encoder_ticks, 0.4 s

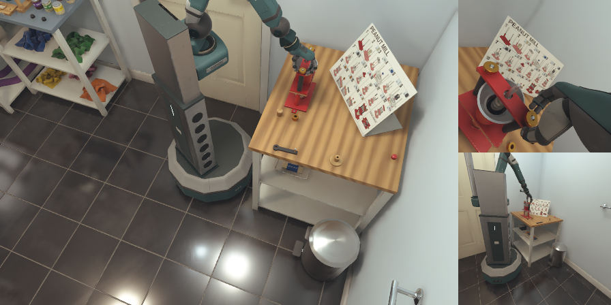R joints 56 12 134 -2 -5, 322 -362 1005, -5 -2 -100, 62 -78 -2, 37, tips 14 21 124, 24 73 125, 7 73 125. Torso joints 679. Base. Camera -533 -1038 2125, 28 43 -86, 78 -62 -6
2681,2182,3570,2031,1991,37,14,21,124,24,73,125,7,73,125,679,0,0,2048

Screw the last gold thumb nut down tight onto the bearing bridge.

2667,2178,3581,2004,1840,37,15,21,124,24,73,125,7,73,125,679,0,0,2048
